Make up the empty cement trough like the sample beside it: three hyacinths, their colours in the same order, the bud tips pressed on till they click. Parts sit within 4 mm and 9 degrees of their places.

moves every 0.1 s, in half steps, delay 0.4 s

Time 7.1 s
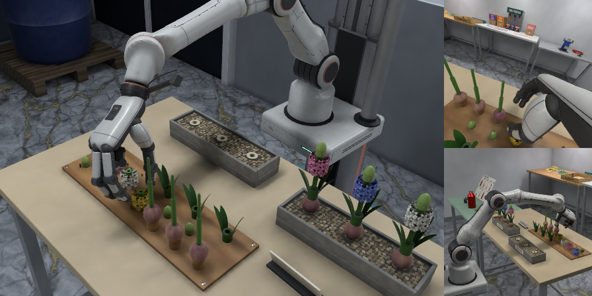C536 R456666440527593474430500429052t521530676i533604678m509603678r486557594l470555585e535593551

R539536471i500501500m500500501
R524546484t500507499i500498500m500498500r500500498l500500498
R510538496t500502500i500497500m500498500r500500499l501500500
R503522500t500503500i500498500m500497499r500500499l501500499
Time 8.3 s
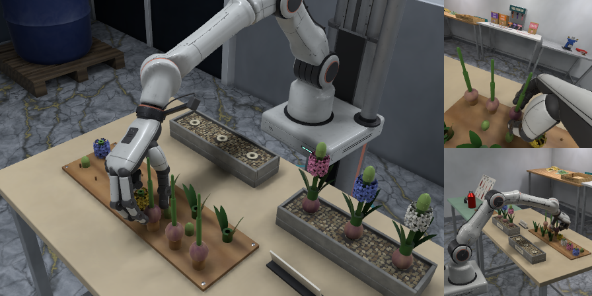C536 R465675432527593474430500429039t522537676i533598678m509596678r486557594l469555585e538593548

Ri500497500
Ri500497500
Ri500497500
Ri500496500
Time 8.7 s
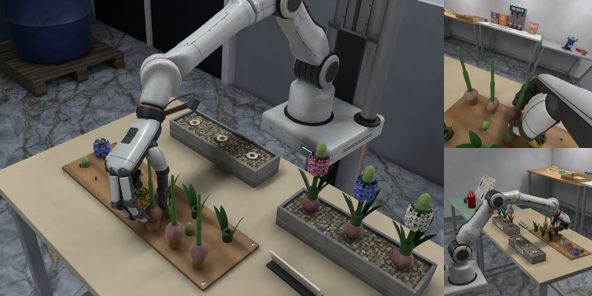C536 R465675432527593474430500429035t522538676i533594678m509593678r486557594l470555585e538593548

Rt500501500i500501500
Rt501507499i500499499m500497499r500500498l500500498
Rt501513498i499496499m500494498r500500496l501500496
Rr500500496
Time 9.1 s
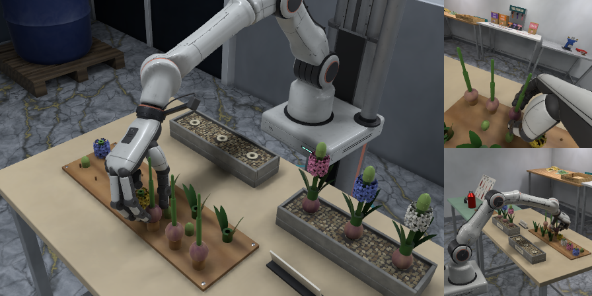C536 R465675432527593474430500429036t521536676i533591678m509595678r486557594l470555585e538593548

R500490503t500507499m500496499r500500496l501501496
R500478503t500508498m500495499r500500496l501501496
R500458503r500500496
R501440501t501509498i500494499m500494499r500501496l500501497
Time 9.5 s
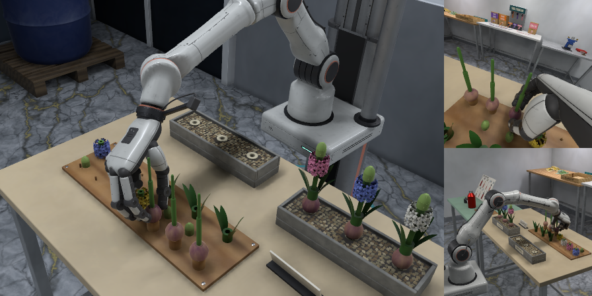C536 R465675432527593474430500429031t522540676i533591678m509593677r486557591l470555582e538593548

R510424513500504500500t501510498m500494498r500501496l500501497
R522414527500510500500t501511497i500493498r499501496l500501497
R539418546500514500500t501513497m500493498r499501496l500501497
R553438560500518500500i499494498
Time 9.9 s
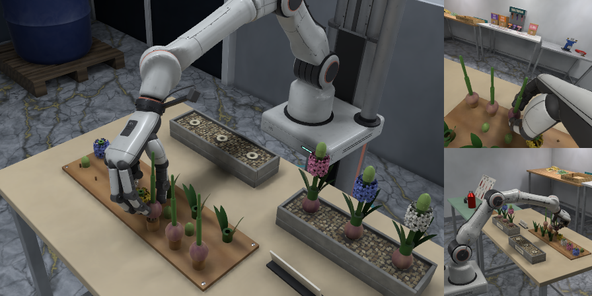C536 R465669432527593474430500429027t521542676i533589678m509592677r486557586l470556578e539592549

R563460573500520500500t501514497i498493498m499493498r500502498l500501498
R569478578501522499500t501515496m499492497l500501499
R570494580501522499500
R570502580503522500500i499492498r499502499
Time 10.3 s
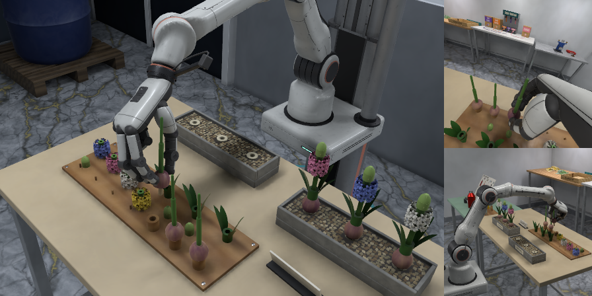C536 R471652439524593471424500435026t521542676i534588677m509590677r486558581l469558574e547585556

R572510581504524499500
R573514580504522499500
R572520578504520499500
R569522578503520500500
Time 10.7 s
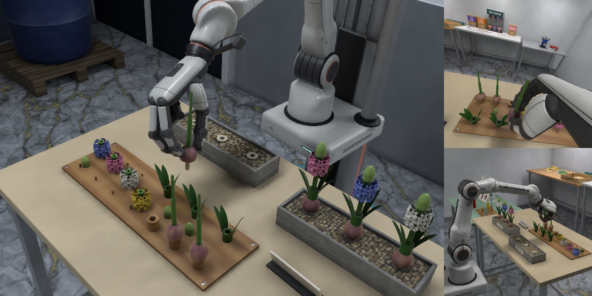C536 R485648456518592466414499450026t521542676i533588678m508590678r486560580l469559572e564575573

R562522571501516499500
R555522562503510497500
R540520545504506499500
R524514527504502499500
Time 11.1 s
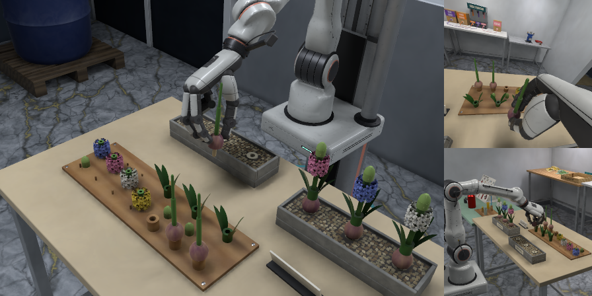C536 R500651473512592464406499466025t521542676i533588678m508590677r485561579l469559572e580572591

R511506514
R504502507
hold
hold
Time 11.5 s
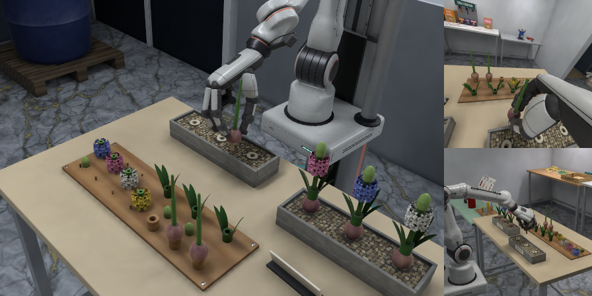C536 R510655484509592463404499473025t521542676i533588678m508590677r485561579l469559572e590574605

R500500500
hold
hold
hold
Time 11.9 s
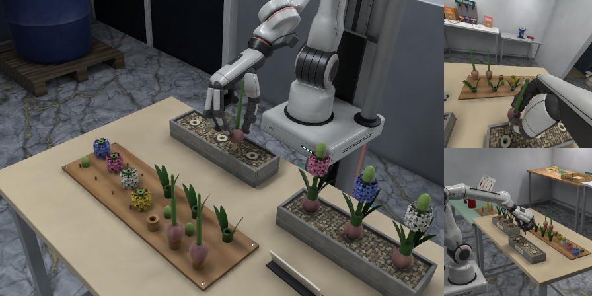C536 R511656486510593464404500473025t521542676i533588678m508590677r485561579l469559572e591575607

hold
hold
R499500501
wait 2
R510500504
R523502508501500499500
R537504514501500496500
R544508515503500494500
R541516515
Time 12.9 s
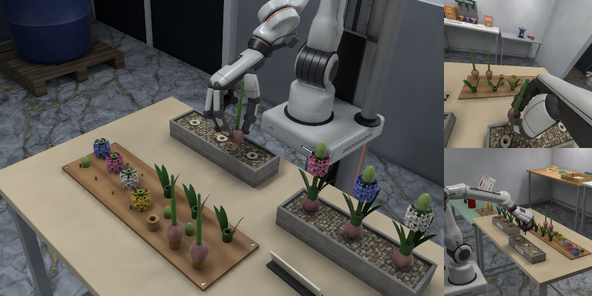C536 R511656486510593464404500473025t521542676i533588678m508590677r485561579l469559572e591575606

R530524512503498497500
R517524505
R504522501
R500522500500500497500
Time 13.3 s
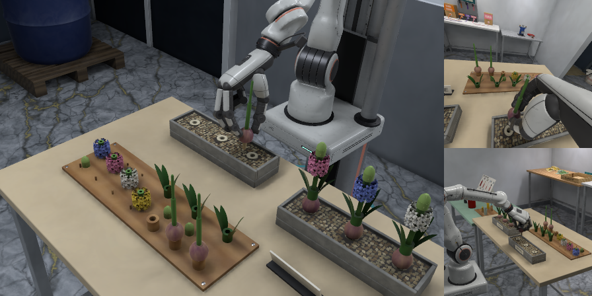C536 R517657488512593465404502473025t521542676i533588678m508590677r485561579l469559572e592576611

R499524501
R499526501
R499524501
R501518501
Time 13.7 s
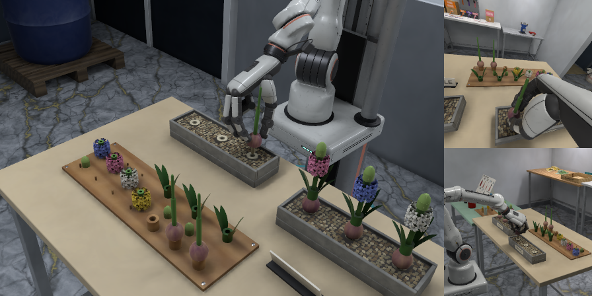C536 R523662489513593466404503473025t521542676i533588678m508590677r485561579l469559572e592577613

R501512501
hold
hold
hold
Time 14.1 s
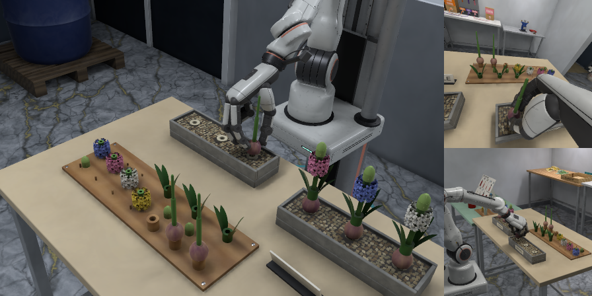C536 R523668489514593466404505473025t521542676i533588678m508590677r485561579l469559572e591576611

R500502500
R500504500
hold
R500504503
hold
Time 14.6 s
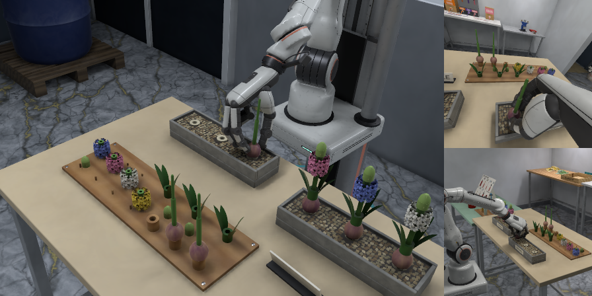C536 R523670490514593466404504473025t521542676i533588678m508590678r485561579l469559572e591576611

hold
R500500500t500511497i499494498m500495498
Rt500504499i500498499m500498499
Rt500499500i500501500m500501500
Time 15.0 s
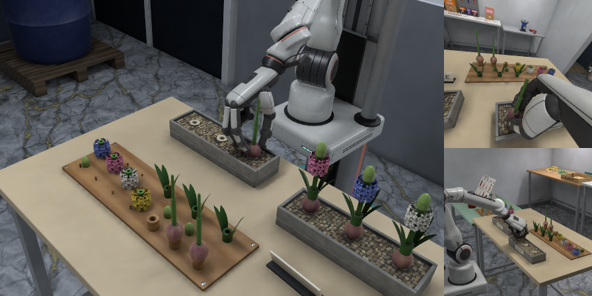C536 R523670489514593466404504473025t521542676i533588678m508590677r485561579l469559572e591576610

Rt500499500i500501500m500501500
Rt500498500i500502500m500502500
Rt500498500i500502500m500502500
R500498500t500494500i500508500m500506500r500499502l500499502
Ri500508500m500507500
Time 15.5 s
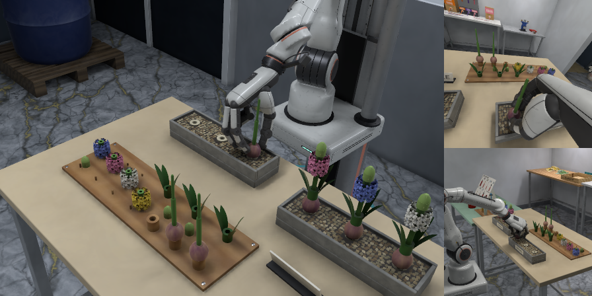C536 R523670490514593466404505473027t521541676i534589678m508591677r485561579l469559572e591576610

Rm500505500r500497508l501497507
Rr500498505l501499504
R499488501r500499504l501498507
R499472501t500497500i500503500m500503500r501498505l501499506
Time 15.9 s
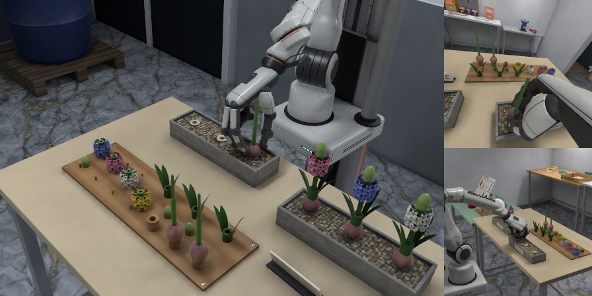C536 R523670489514593466404505473034t521538676i534593678m508594678r485561580l469559573e591576610

R499448501t500495500i500505500m500504500
R500428500i500504500r500499504
R500408500r500500502l501500501
R500396500r499501502
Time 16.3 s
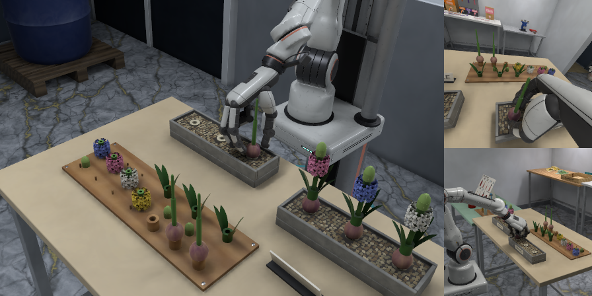C536 R523669489514593466404505473043t521534676i534598678m509599678r486558587l469557579e591576611

R499392499r500501502
R493396493
R478416476500494500500
R463440455500490500500
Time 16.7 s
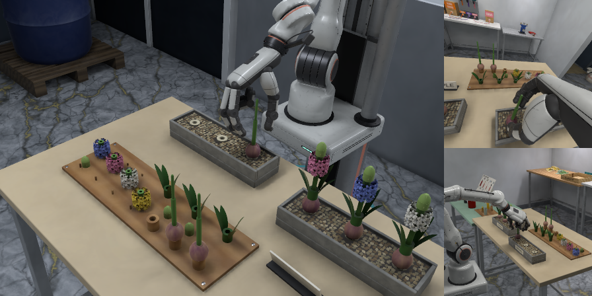C536 R523654489514593466404504473052t521530676i534603678m509603678r486556592l470556584e593577615

R447474434500486500500
R435502423499484501500
R431524419499482501500
R433534420496480501500
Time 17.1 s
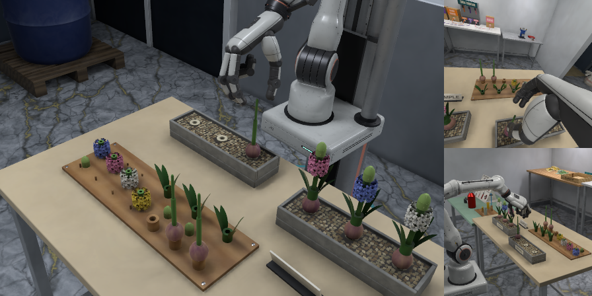C536 R521632487514593466404504471052t521530676i534603678m509603678r486557594l470556584e593577613

R435542423496480501500
R437546424494480503500
R438550426494482503500
R437554427494482503500
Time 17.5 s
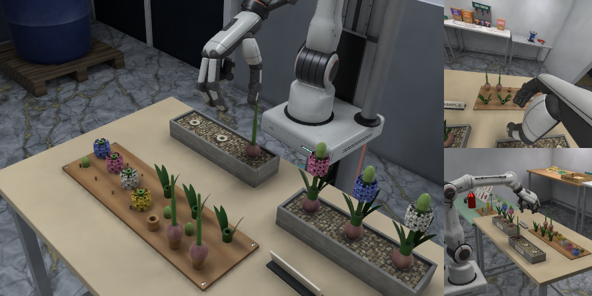C536 R509631471518593469409504459052t521529676i534603678m509603678r486557594l470556584e583572595

R438556429494482503500
R440556430494482503500
R441558431496484501500
R444560431496486501500
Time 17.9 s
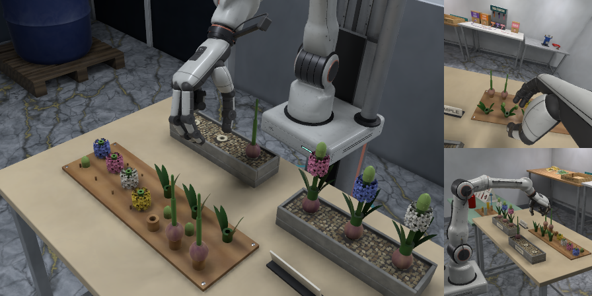C536 R495640454522593472416503445052t521530676i534603678m509603678r486557594l470556584e569574576

R448556438494488503500
R457546450494492503500
R471530466
R483518480
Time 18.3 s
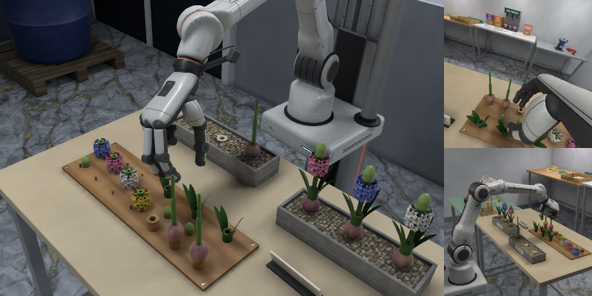C536 R482653438526593475426502433052t521530676i534603678m509603678r486557594l470556584e553581559

R491508492
hold
hold
R501498501
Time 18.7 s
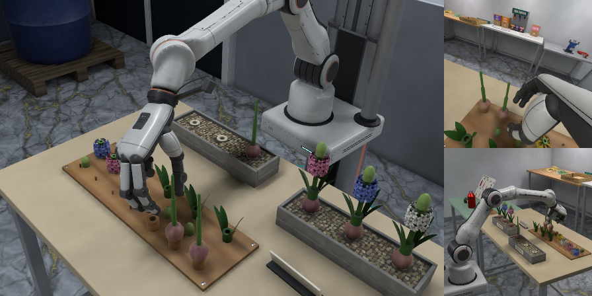C536 R473663427527593475431501428052t521530676i534603678m509603678r486557594l470556584e542591547

hold
hold
hold
hold
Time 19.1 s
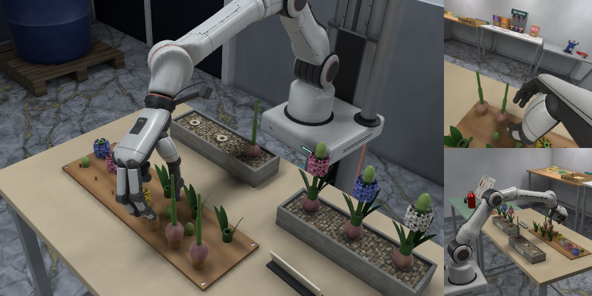C536 R471664425527593474430500428052t521530676i534603678m509603678r486557594l470556584e541592547

hold
R501496504
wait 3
R507498496
R515502487
R525512474
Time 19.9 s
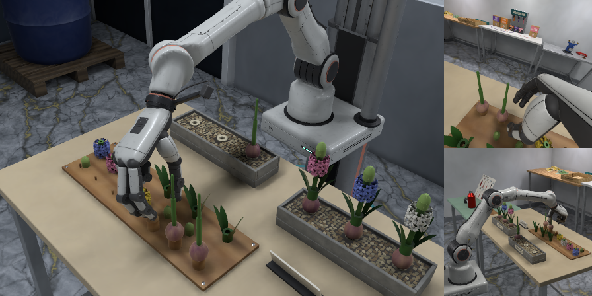C536 R472664425526593474430500428052t521530676i534603678m509603678r486557594l470556584e542592547

R529524470t500502500i500498500m500498500
R524538478t501501500i500499500m500499500
R511544491t501506500i499497500m500497500r500500498l500500498
R504532499499500499500t500502500i500498500r499500500l500500501
R503516503t500503500i500498500r500500499l500500499
